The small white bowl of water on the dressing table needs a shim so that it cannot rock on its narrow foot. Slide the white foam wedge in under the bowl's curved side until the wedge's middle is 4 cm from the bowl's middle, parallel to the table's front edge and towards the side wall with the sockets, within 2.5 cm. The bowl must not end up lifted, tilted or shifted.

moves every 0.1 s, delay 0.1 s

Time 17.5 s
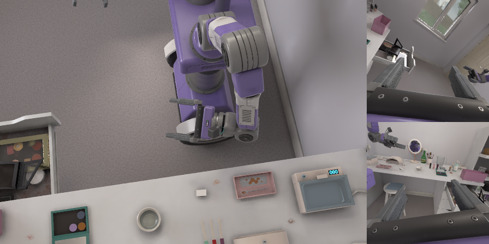C572 R420791452517507402407468482094e451729532 L488780346401507515511458590094e535706362

hold
L503505496499500498500
L508512490496500494500
L515521481494501491500
L522530473492501488491
L527536468491501487500
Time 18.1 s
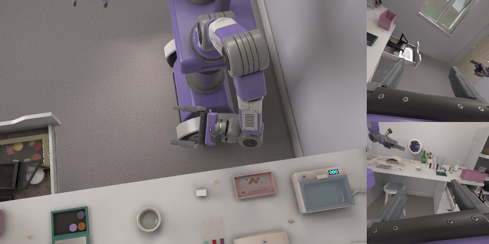C572 R420791452517507402407468482094e451729532 L494788338403520515507464593085e536709359

L529537466491501486490
L529537465492501486500
L529537465491501486491
L530537465491501486500
L529537465491501486490
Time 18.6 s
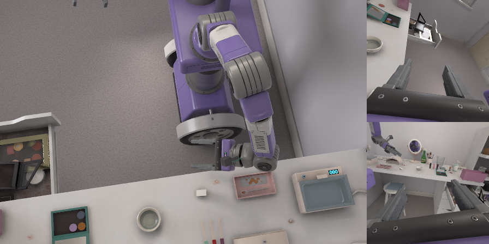C572 R420791452517507402407468482094e451729532 L510808320412546512502478598066e539720349

L528538465491500487500
L527538465491500487500
L524538467491501486500
L520536471491501486500
L514529478492500488500
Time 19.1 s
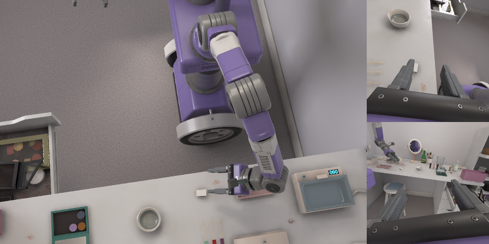C572 R420791452517507402407468482094e451729532 L524828302426567505501494600056e540733342

L508521485494500491500
L503512492496500494500
hold
hold
L500500500
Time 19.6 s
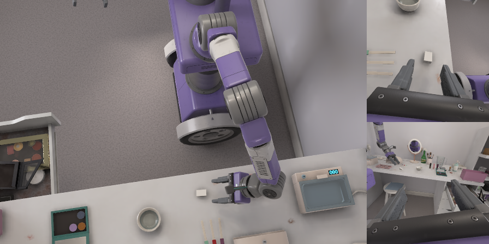C572 R420791452517507402407468482094e451729532 L526834298433574501501500600056e539735340

hold
L499501500500500500495
L495505501
L490510502500500500489
L486516501
L483519501500499500495
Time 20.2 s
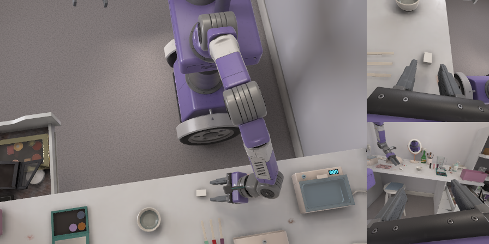C572 R420791452517507402407468482094e451729532 L523837299433574500500500600045e538737339

L484518501
L488515500
L493510500
L495506500
hold
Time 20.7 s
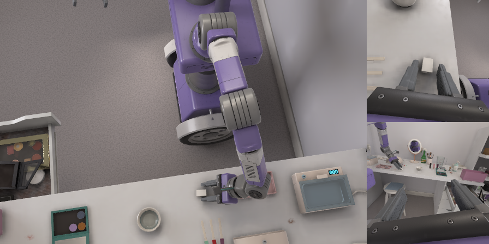C572 R420791452517507402407468482094e451729532 L517845299433574500500500600040e536741338

L499501500
L500500500500500500475
hold
hold
hold
hold
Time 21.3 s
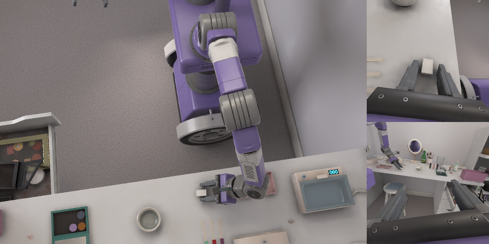C572 R420791452517507402407468482094e451729532 L517845299433574500500500600027e536741337

hold
hold
hold
L497493496
L493485491500499500500
L484482479500497500500
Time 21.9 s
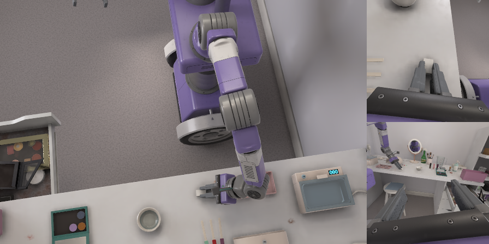C572 R420791452517507402407468482094e451729532 L516843298433574500500500600015e535739338

L475484468500497500500
L466493463500497500500
L462503464500497500500
L463510472500497500500
L468512481
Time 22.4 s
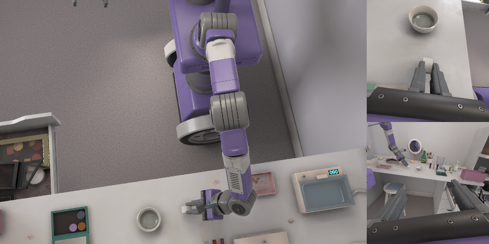C572 R420791452517507402407468482094e451729532 L500840281433574497494499600015e527745335

L476511489
L484508495
L493504498
hold
hold
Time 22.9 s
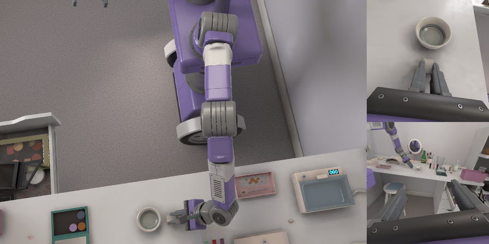C572 R420791452517507402407468482094e451729532 L491844277433574496493499600015e524750334

hold
hold
L497502500
L494504500
L490505500
L488503500
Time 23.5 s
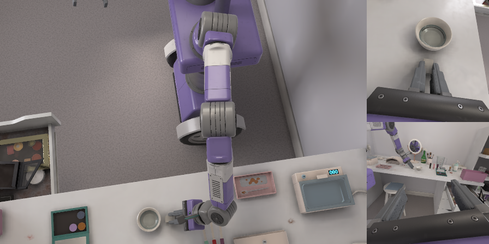C572 R420791452517507402407468482094e451729532 L489845277433574496493500600015e523751334

L489502500
L490501500
L492500500
L493500500
L496500499
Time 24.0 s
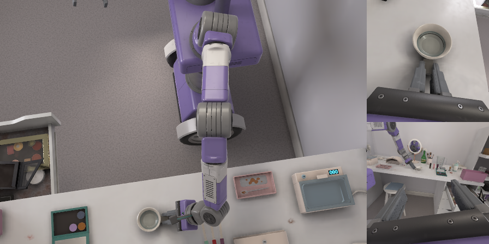C572 R420791452517507402407468482094e451729532 L484845276433574496493500600015e520751334

L497500500
L499500500
hold
hold
L500500500500500500524
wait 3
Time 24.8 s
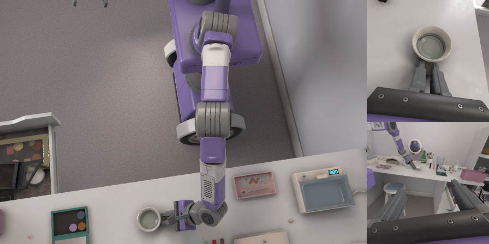C572 R420791452517507402407468482094e451729532 L483845276433574496493500600015e520751334

hold
hold
L501499500500500500506
L505495500
L511489501500500500506
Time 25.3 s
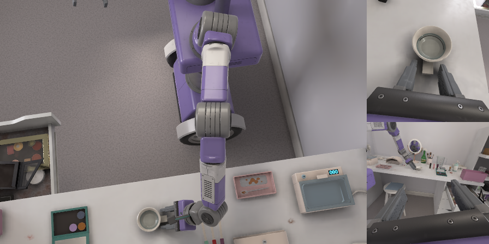C572 R420791452517507402407468482094e451729532 L483845276433574496493500600045e520750334

L519478501
L524466501500500500505
L524458502
L520457502
L513465501
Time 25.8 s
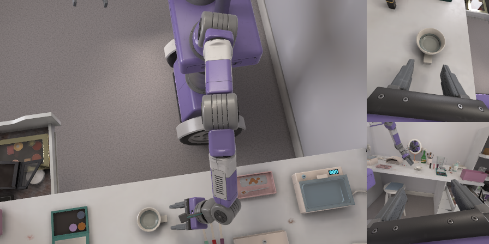C572 R420791452517507402407468482094e451729532 L494829277433574495493500600056e525737338

L508476501
L503488500
hold
hold
hold
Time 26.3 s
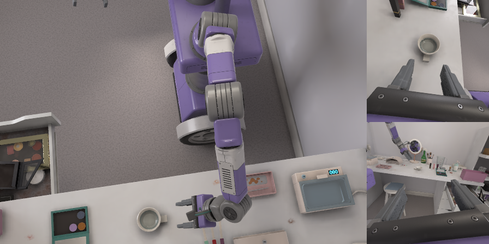C572 R420791452517507402407468482094e451729532 L497820277433574496493500600056e526733340

hold
hold
hold
hold
hold
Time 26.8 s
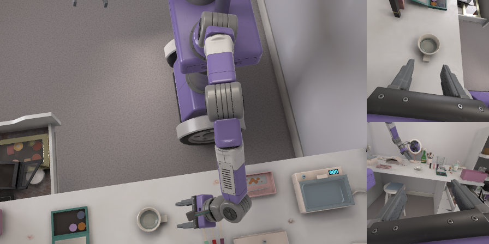C572 R420791452517507402407468482094e451729532 L497820277433574496493500600056e526733340

hold
hold
hold
hold
hold
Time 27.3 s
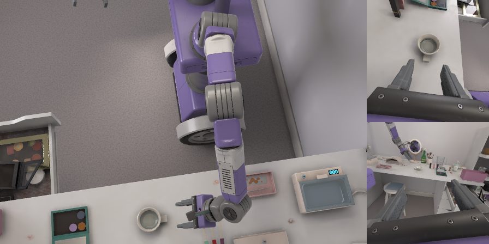C572 R420791452517507402407468482094e451729532 L497820277433574496493500600056e526733340

done
